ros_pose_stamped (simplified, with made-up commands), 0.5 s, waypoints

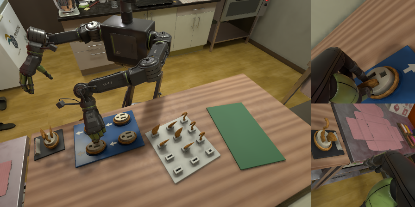R 493 -269 197, 1 0 -100, 100 -8 1, 96, tips 15 -12 123, 21 106 124, 4 106 125, -13 107 122, -28 104 102. L 620 78 74, 7 7 -100, -76 -64 -10, 0, tips 15 -35 124, 16 -56 125, 6 -44 67, -10 -42 60, -21 -40 54. Base. Camera 912 444 728, -65 -19 -73, -30 95 2
right_pose: {position: {x: 0.4928, y: -0.2689, z: 0.1969}, orientation: {x: 0.736, y: 0.677, z: 0.005, w: 0.004}}
right_gripper: {position: 0.0960}
right_thumb: {thumb_x: 0.0149, thumb_y: -0.0120, thumb_z: 0.1231}
right_index: {index_x: 0.0211, index_y: 0.1056, index_z: 0.1242}
right_middle: {middle_x: 0.0039, middle_y: 0.1063, middle_z: 0.1253}
right_ring: {ring_x: -0.0125, ring_y: 0.1067, ring_z: 0.1216}
right_little: {little_x: -0.0282, little_y: 0.1044, little_z: 0.1022}
left_pose: {position: {x: 0.6205, y: 0.0785, z: 0.0741}, orientation: {x: -0.906, y: 0.421, z: -0.020, w: 0.046}}
left_gripper: {position: 0.0001}
left_thumb: {thumb_x: 0.0152, thumb_y: -0.0349, thumb_z: 0.1242}
left_index: {index_x: 0.0160, index_y: -0.0561, index_z: 0.1254}
left_middle: {middle_x: 0.0064, middle_y: -0.0439, middle_z: 0.0673}
left_ring: {ring_x: -0.0097, ring_y: -0.0418, ring_z: 0.0597}
left_little: {little_x: -0.0215, little_y: -0.0403, little_z: 0.0541}
base: {forward: 0.0000, left: 0.0000, turn_left: 0.000}

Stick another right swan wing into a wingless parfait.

right_pose: {position: {x: 0.4931, y: -0.2689, z: 0.1969}, orientation: {x: 0.736, y: 0.677, z: 0.005, w: 0.004}}
left_pose: {position: {x: 0.6204, y: 0.0788, z: 0.0737}, orientation: {x: -0.906, y: 0.421, z: -0.020, w: 0.046}}
left_gripper: {position: 0.0000}
left_thumb: {thumb_x: 0.0160, thumb_y: -0.0393, thumb_z: 0.1232}
left_index: {index_x: 0.0172, index_y: -0.0505, index_z: 0.1239}
left_middle: {middle_x: 0.0063, middle_y: -0.0439, middle_z: 0.0667}
left_ring: {ring_x: -0.0105, ring_y: -0.0416, ring_z: 0.0589}
left_little: {little_x: -0.0212, little_y: -0.0403, little_z: 0.0541}
